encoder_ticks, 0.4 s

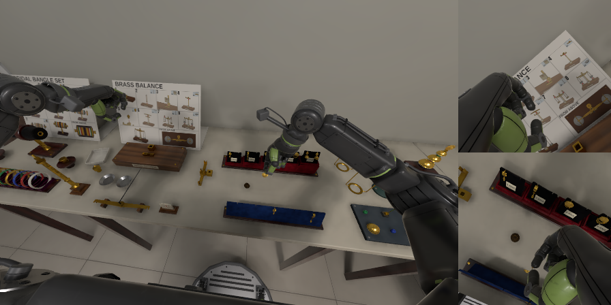R joints 67 34 -60 107 79 -100 75, 406 -78 135, -57 25 -78, 81 -1 -59, 0, tips 17 35 107, 19 53 109, 6 44 71, -10 41 63, -22 40 57. L joints 19 80 2 109 78 -55 11, 503 412 270, 37 -7 -93, -91 17 -37, 6, tips 18 -32 106, 18 -63 108, 6 -43 74, -10 -40 66, -22 -40 59. Torso joints 444. Base. Camera 102 11 553, 68 7 -73, 11 -99 0
2815,2439,1367,3267,2948,913,2905,0,17,35,107,19,53,109,6,44,71,-10,41,63,-22,40,57,2267,2959,2069,3291,2931,1422,2175,6,18,-32,106,18,-63,108,6,-43,74,-10,-40,66,-22,-40,59,444,0,0,2048

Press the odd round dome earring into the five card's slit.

2852,2400,1362,3077,2942,911,2759,0,17,37,106,19,51,107,6,44,71,-10,41,64,-21,40,58,2266,2960,2071,3291,2932,1422,2174,6,17,-32,106,18,-62,108,6,-43,73,-10,-40,65,-21,-39,58,444,0,0,2048
